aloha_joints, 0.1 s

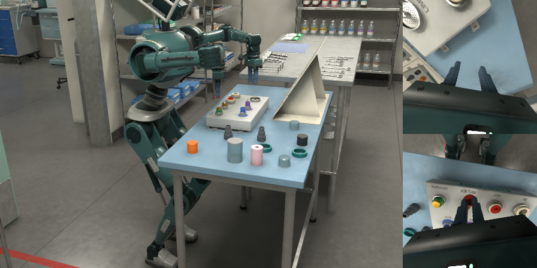R joints 100 12 -94 122 -83 83 -94, 276 12 122, 0 0 -100, -38 92 0, 11. L joints 91 77 -89 124 -89 91 -88, 359 318 114, 0 -1 -100, -71 71 -1, 43. Torso joints 378. Base. Camera 945 -1804 728, -36 85 -38, 93 37 -3
[1.588, 1.340, -1.558, 2.161, -1.545, 1.585, -1.536, 0.39, 1.742, 0.216, -1.646, 2.126, -1.447, 1.454, -1.640, 0.10, 0.378, 0.000, 0.000, 0.000]

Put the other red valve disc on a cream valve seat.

[1.589, 1.338, -1.558, 2.164, -1.547, 1.587, -1.533, 0.39, 1.725, 0.065, -1.638, 2.056, -1.467, 1.443, -1.661, 0.07, 0.378, 0.000, 0.000, 0.000]
